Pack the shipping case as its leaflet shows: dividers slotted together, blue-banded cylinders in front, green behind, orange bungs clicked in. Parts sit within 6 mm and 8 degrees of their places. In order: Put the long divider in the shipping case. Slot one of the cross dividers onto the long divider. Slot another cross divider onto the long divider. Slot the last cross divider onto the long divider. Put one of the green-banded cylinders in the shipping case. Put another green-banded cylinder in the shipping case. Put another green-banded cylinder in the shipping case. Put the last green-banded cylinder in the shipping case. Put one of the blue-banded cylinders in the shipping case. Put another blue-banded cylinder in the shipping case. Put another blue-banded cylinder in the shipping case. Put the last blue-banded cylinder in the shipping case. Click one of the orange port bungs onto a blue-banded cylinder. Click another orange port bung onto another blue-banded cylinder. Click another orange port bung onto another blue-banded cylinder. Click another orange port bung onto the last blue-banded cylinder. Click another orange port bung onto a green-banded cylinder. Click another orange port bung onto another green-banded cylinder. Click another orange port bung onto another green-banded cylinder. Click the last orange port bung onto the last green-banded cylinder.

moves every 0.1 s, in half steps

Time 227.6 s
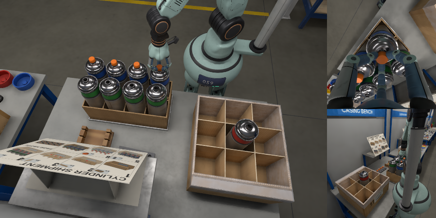C562 R494686405499600500508500400020t500483645i517510645m485509646e551561426

R500502500
R500502500
R500502500
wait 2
Rt500511495i485491492m515491492
R500500500t500501500i499500500m501500500
R500498500t500498500i502501500m498501500
R501496498t500496500i503502500m497502500
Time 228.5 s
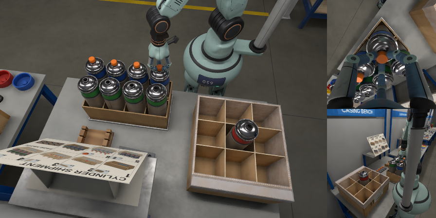C562 R494685405500600500508500400024t500481646i519511646m483510647e552561427

R499482493500498500500t500492500i506503500m493504500
R497464483t500491500i506503500m492504500
R493456456497494501500t500494500i504502500m494503500
R488454422495488502500
R483466397495484502500
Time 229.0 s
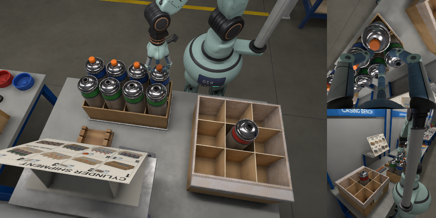C562 R492676395499600498513498401040t500472646i524514646m476514647e555561427

R479482386493484501500
R478502381493482501500
R480520384493482501500
R481540387493482501500
R482556394492484503500
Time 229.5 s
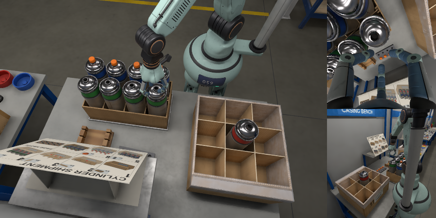C562 R487678364499600494529494405040t500472646i524514646m475514647e543566413

R481570401492484503500
R483578406492484503500
R484584413492484503500
R485590418491484504500
R488596427491484504500
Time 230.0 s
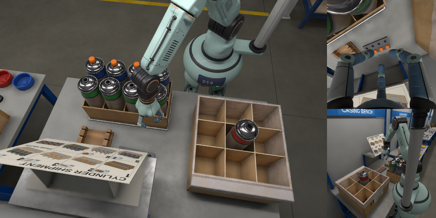C562 R483699339498599488544490411040t500472646i524514646m475514647e530580394

R488602431492484503500
R489606438492484503500
R489610443493484505500
R490612445493484505500
R491610446493484505500
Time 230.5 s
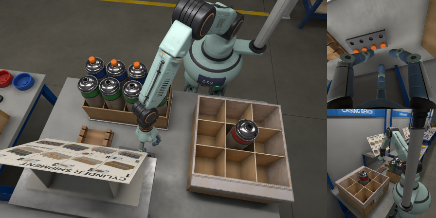C562 R480727322498598483557487419040t500472646i524514646m475514647e520602377

R490602450493486505500
R491594455493488505500
R494572468494490504500
R496550478496494503500
R497526489
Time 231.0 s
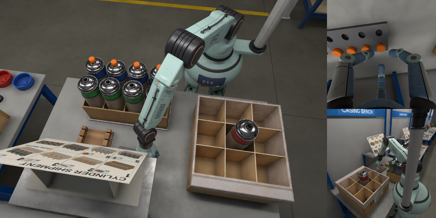C562 R478749311497598478565486426040t500472646i524514646m475514647e516621368

hold
hold
hold
hold
hold
hold
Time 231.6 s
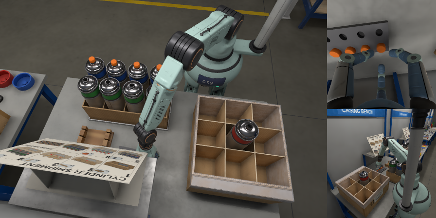C562 R478750311496597478566486426040t500472646i524514646m475514647e516622368

R499518497
R497536496
R498540495
R498534495
R500530496
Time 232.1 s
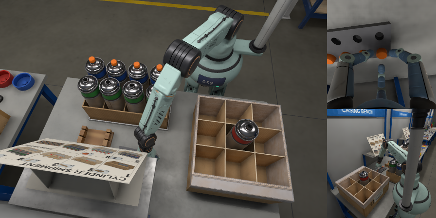C562 R477758310496598478566486426040t500472646i524514646m475514647e514629366

R500526496
R500516496
hold
Rt500499501
R501502498498498499500
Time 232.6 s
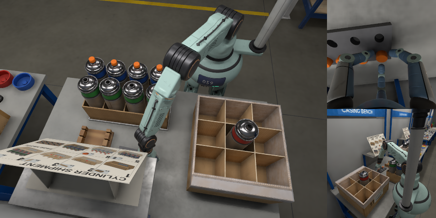C562 R477761309496597478566486426040t500473646i524514646m475514647e514632365

hold
R500504500t500499501
hold
Rt500504501i496497500m505497500
Rt500510501i490494500m510494500
R501504498t500511500m510494500
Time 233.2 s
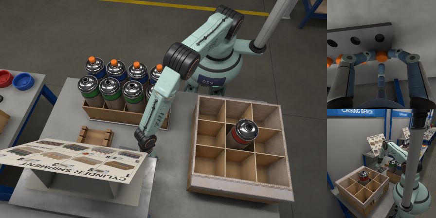C562 R477761309496597478566486426032t500477647i521512646m479512647e514632365

Ri493496500
Rt500503499i496498498m505497498
Rt500507496i490495494m510494494
Rt500510495i486492492m514492492
hold
Ri488493494m513493493
hold
